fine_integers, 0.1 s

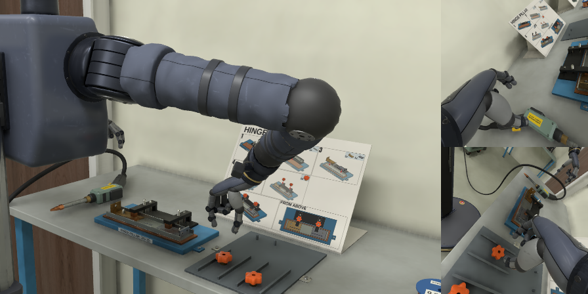R 357 -230 101, 0 0 -100, -9 100 0, 27, tips 16 18 124, 16 76 125, 6 43 73, -10 40 65, -21 39 59. L 447 348 169, 10 -27 -96, -78 57 -24, 74, tips 15 -2 125, 23 -91 125, 7 -91 125, -10 -40 66, -22 -39 59. Base. Camera -451 -894 535, 74 63 -23, 65 -76 3
35710,-23016,10057,1459,-31338,-45,2664,1555,1786,12427,1597,7551,12533,567,4349,7318,-964,3992,6539,-2099,3906,5868,44749,34755,16908,13726,-27604,4486,7400,1535,-209,12475,2326,-9143,12502,660,-9075,12485,-1017,-3997,6589,-2170,-3910,5910,0,0,0

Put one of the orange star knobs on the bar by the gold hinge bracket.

35703,-22972,7537,1456,-31362,-41,2782,1468,1647,12413,1511,7743,12516,595,4355,7469,-966,4023,6605,-2102,3920,5953,44785,34766,16909,13722,-27604,4489,7422,1542,-220,12478,2329,-9147,12499,657,-9166,12481,-1020,-4003,6530,-2140,-3901,5868,-1,-1,-4
